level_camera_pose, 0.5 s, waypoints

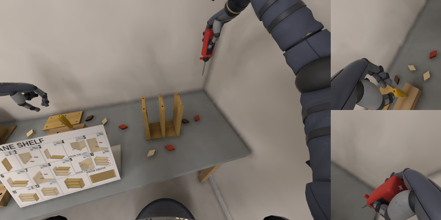R 198 186 572, 0 100 0, -25 0 97, 34, tips 25 29 122, 23 79 125, 4 78 125, -12 65 120, -27 73 109. L -529 355 353, 0 100 0, -30 0 -95, 16, tips 15 -31 125, 24 -62 125, 6 -62 125, -9 -40 66, -21 -39 59. Base. Head 0 47. Camera 669, 0 73 68, 100 0 0
R549547393500600500475500597034t500500500i500500500m500500500r500500500l500500500 L368589338500600500470500405016t500500500i500500500m500500500r500500500l500500500 B500500500 E500500

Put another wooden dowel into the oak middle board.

R549546393500600500475500597019t501546472i498464489m501488497 L338594328500600500473500404016
